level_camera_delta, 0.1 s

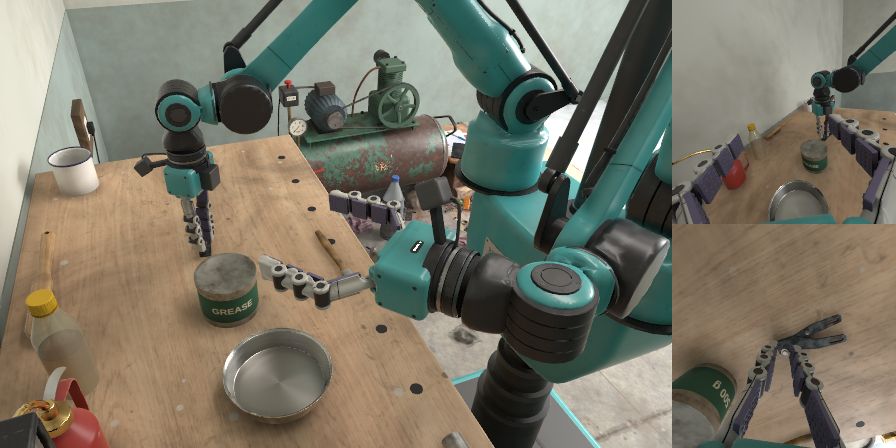R -243 579 752, 0 100 0, 28 0 96, 19. L -37 328 438, -85 7 53, 53 -5 85, 116. Camera 619, 0 59 81, 100 -1 0

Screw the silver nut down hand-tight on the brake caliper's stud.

R500500501500500500489 L500500500
